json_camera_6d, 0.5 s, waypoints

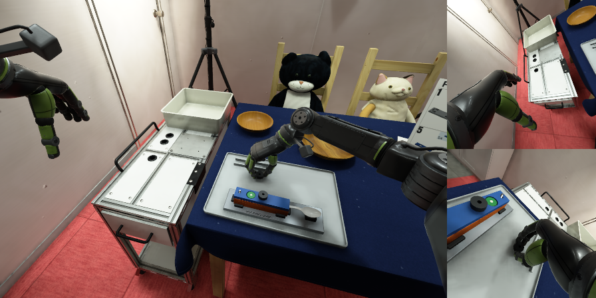R 121 81 677, 0 78 63, -100 -3 4, 19, tips 15 30 124, 24 64 126, 6 63 125, -10 41 57, -21 40 52. L -293 -33 388, 0 77 63, 12 63 -77, 96, tips 15 12 123, 21 -106 124, 4 -106 125, -13 -107 122, -28 -104 102. Base. Camera 516, 0 -77 -63
{"right": {"position": [0.121, 0.081, 0.677], "rotation": [-0.048, 0.626, -0.778, -0.999, -0.033, 0.036], "gripper": 0.019, "thumb": [0.015, 0.030, 0.124], "index": [0.024, 0.064, 0.126], "middle": [0.006, 0.063, 0.125], "ring": [-0.010, 0.041, 0.057], "little": [-0.021, 0.040, 0.052]}, "left": {"position": [-0.293, -0.033, 0.388], "rotation": [0.993, -0.075, 0.093, 0.120, 0.629, -0.768], "gripper": 0.096, "thumb": [0.015, 0.012, 0.123], "index": [0.021, -0.106, 0.124], "middle": [0.004, -0.106, 0.125], "ring": [-0.013, -0.107, 0.122], "little": [-0.028, -0.104, 0.102]}, "base": [0.000, 0.000, 0.000]}

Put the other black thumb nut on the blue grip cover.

{"right": {"position": [0.120, 0.067, 0.665], "rotation": [-0.022, 0.626, -0.780, -1.000, -0.016, 0.015], "gripper": 0.004, "thumb": [0.016, 0.040, 0.121], "index": [0.023, 0.057, 0.123], "middle": [0.006, 0.059, 0.123], "ring": [-0.010, 0.042, 0.056], "little": [-0.021, 0.041, 0.051]}, "left": {"position": [-0.293, -0.033, 0.389], "rotation": [0.993, -0.075, 0.094, 0.120, 0.629, -0.769], "gripper": 0.096, "thumb": [0.015, 0.012, 0.123], "index": [0.021, -0.106, 0.124], "middle": [0.004, -0.106, 0.125], "ring": [-0.013, -0.107, 0.122], "little": [-0.028, -0.104, 0.102]}, "base": [0.000, 0.000, 0.000]}
